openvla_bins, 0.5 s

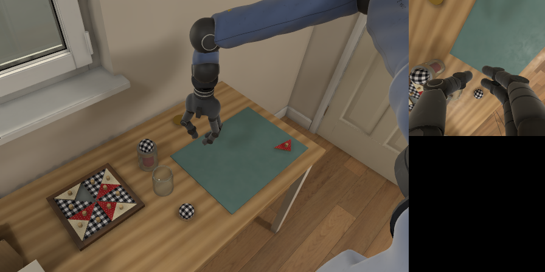R -12 -2 1023, -6 69 72, 95 26 -17, 18, tips 0 -21 177, 15 20 178, -15 20 178. Camera 1691, 6 -69 -72

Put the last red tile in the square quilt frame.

214 130 171 129 126 127 31 128 128 128 128 128 128 128 128 128
